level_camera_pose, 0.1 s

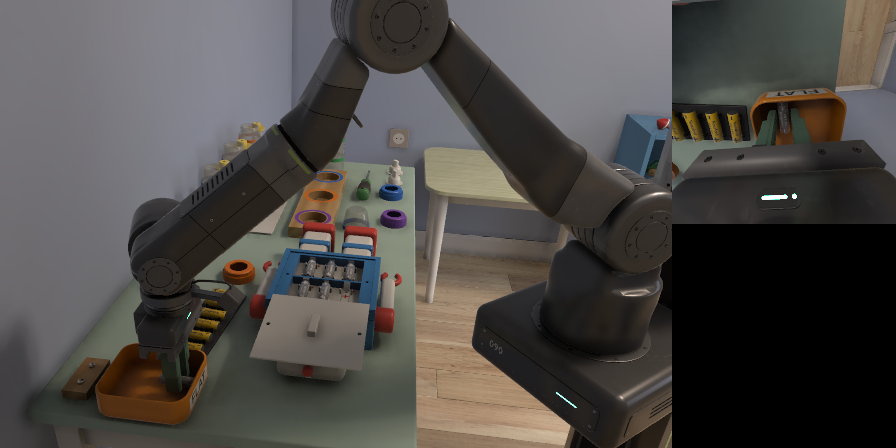R -197 565 637, 0 100 0, -11 0 -99, 20. Base. Camera 585, 2 45 89, 100 -4 0
R451641409500600500489500401020 B500500500

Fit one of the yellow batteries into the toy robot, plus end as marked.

R450636409500600500489500401020
